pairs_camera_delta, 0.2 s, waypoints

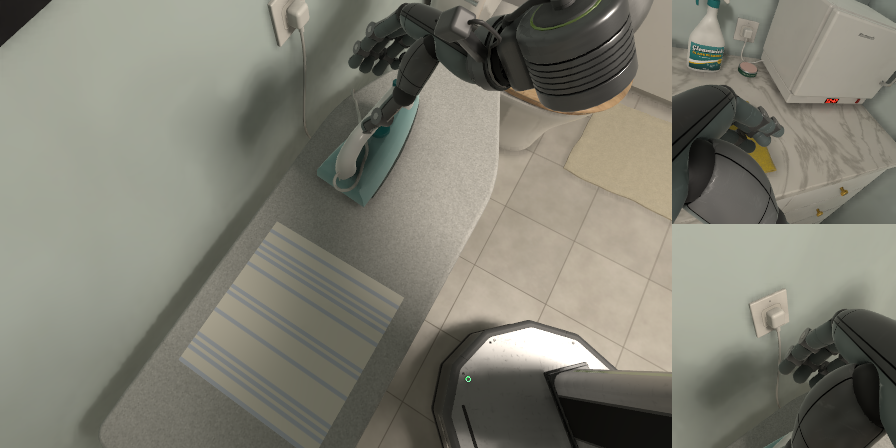R 40 -174 497, -58 34 74, -10 -93 35, 82, tips 18 5 148, 25 105 149, 5 105 149, -15 106 145, -33 111 128. L 5 778 227, -56 -33 76, 65 -74 15, 114, tips 18 13 147, 25 -124 148, 5 -124 149, -15 -125 145, -33 -123 122. Camera 1577, -4 -33 -94

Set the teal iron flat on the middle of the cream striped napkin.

R: position x=+17 y=-8 z=+22 rotation rx=+8.8 ry=-2.8 rz=-6.9 grip=-17 thumb thumb_x=+0 thumb_y=+11 thumb_z=+0 index index_x=+0 index_y=-7 index_z=+0 middle middle_x=+0 middle_y=-6 middle_z=+0 ring ring_x=+0 ring_y=-7 ring_z=+0 little little_x=+0 little_y=-8 little_z=+2 | L: position x=+0 y=+0 z=+0
